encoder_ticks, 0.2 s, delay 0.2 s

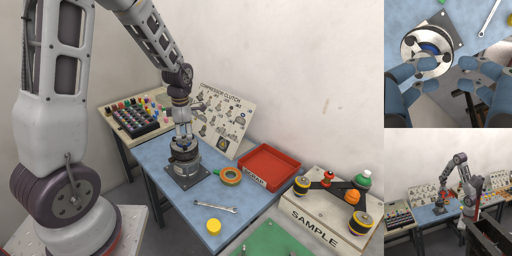R joints 30 19 127 0 34 139, 610 -213 235, 0 0 -100, -98 -18 0, 27, tips 18 -22 130, 18 21 131, -18 21 131, -18 -22 131. Torso joints 479. Base. Camera -16 -313 709, 82 9 -56, 7 -100 -6
2395,2266,3492,2051,2432,3627,27,18,-22,130,18,21,131,-18,21,131,-18,-22,131,479,0,0,2048

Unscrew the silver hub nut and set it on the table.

2336,2297,3435,2054,2461,3981,27,18,-22,130,18,21,130,-18,21,131,-18,-22,131,479,0,0,2048
